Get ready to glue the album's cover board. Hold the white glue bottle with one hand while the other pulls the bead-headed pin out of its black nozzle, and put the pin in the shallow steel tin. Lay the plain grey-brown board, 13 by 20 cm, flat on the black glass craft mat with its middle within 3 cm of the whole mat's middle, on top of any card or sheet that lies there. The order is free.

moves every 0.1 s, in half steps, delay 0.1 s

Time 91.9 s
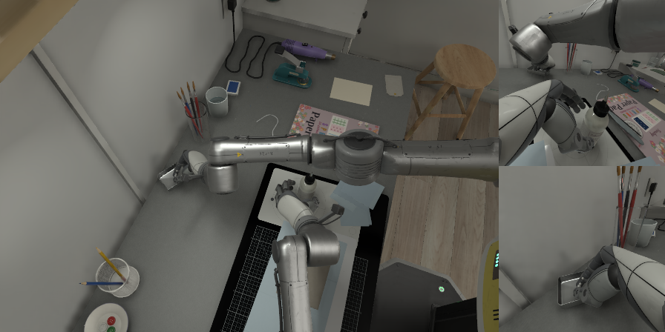C561 R441739368438578490484500599000t517539634i518556634m507549567r489546560e560673346 L532723345538568562585501447064t512490634i525409635m507411636r489415631e532707214

Rt499510496 L473446457t499509500i500491500m500489500r500485500
Rt499510497 L476446461t499505500e485470468
Rt499511497 L478450463
Rt499511497i501490496 L483458468
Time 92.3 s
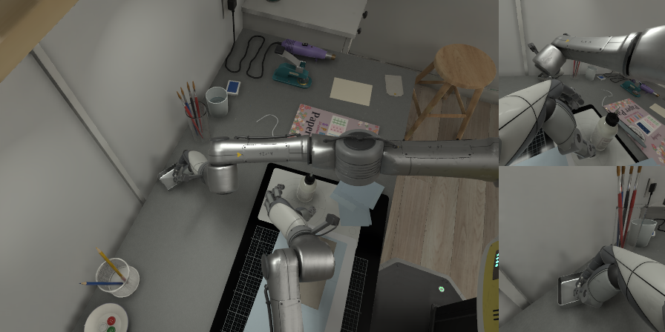C561 R441739368438578490484500599000t517539634i519556635m507549567r489546560e560673346 L527712336538568562585501447084t510499634i525399635m506399636r489399631e528701206

R510494501t499511496 L486466476
Rt499511496 L492478485
Rt499511496
Rt499511496
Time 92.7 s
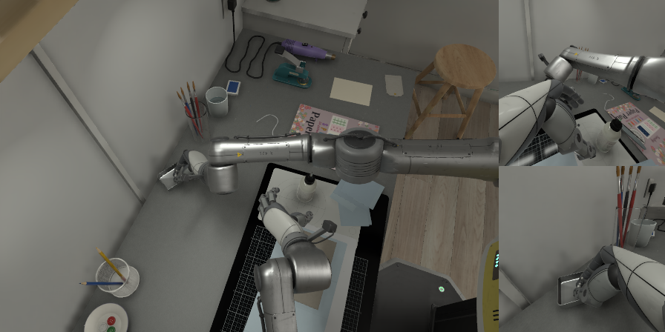C561 R441739368438578490484500599000t517539634i518555635m507549567r489546560e561673347 L524706331539568562585500447084t510499634i525399635m506399636r489399631e527697203

Rt499511496
Rt499511496 L504498499
Rt499511496
Rt499508497i501493497
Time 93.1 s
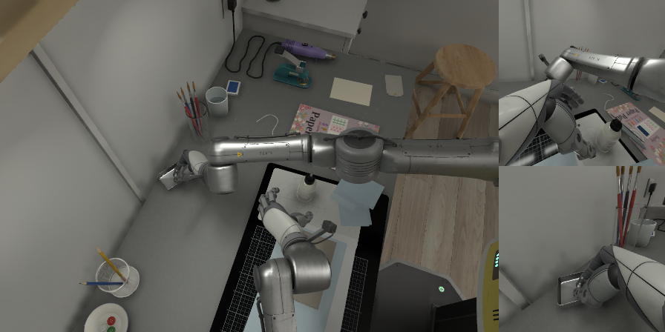C561 R441739368438578490484500599000t517539633i518555635m507549567r489546560e561673347 L524706331539568562585500447084t510499634i525399635m506399636r489399631e527697203

Rt500502499i501498499
Rt500499500i500501500
hold
Ri500501500
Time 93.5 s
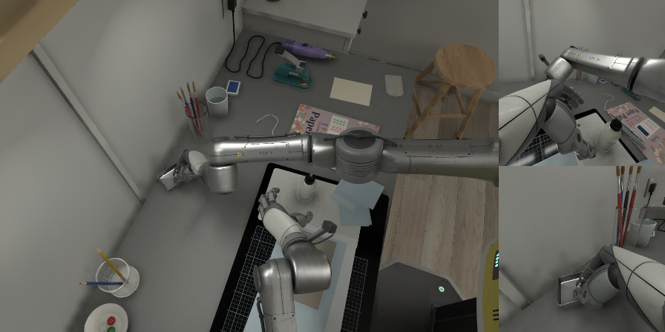C561 R441739368438578490484500599000t516537634i518557635m507549567r489546560e561673347 L524706331539568562585500447084t510499634i525399635m506399636r489399631e527697203

Rt500499500i500501500
Rt499497500i499503500
Rt499492500i498510500m500500502r500499504
Rt498491500i498510500m500498508r500499506
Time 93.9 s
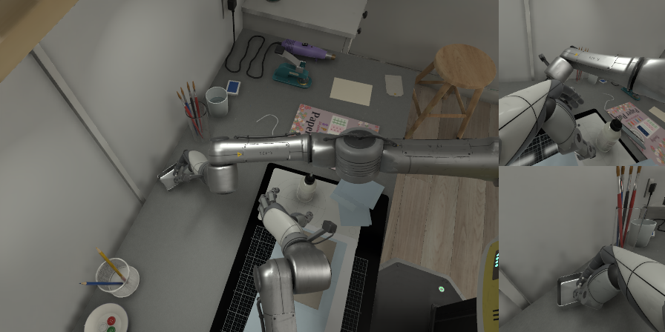C561 R441739368438578490484500599003t516535633i517560635m507549568r489546561e560673347 L524706331539568562585500447084t510499634i525399635m506399636r489399631e527697203

Rt499492500m500499505r500499507
Rt499494501m500499508r500499506
Rm500500506r500499505
R510494499r500499504e498498488
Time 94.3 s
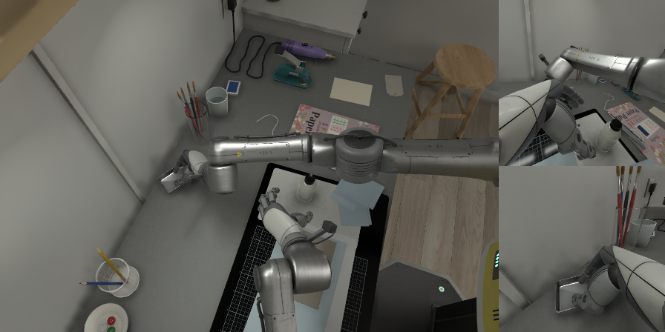C561 R441739368438578490484500599015t515526634i516568635m507547577r489544569e561673347 L524706331539568562585500447084t510499634i525399635m506399636r489399631e527697203

R510492499t500500501r500499502e499498492
R508488499t500502500m500500501e500498498
R508480501t501505500
R510468501t501505499m500500501 L502498502
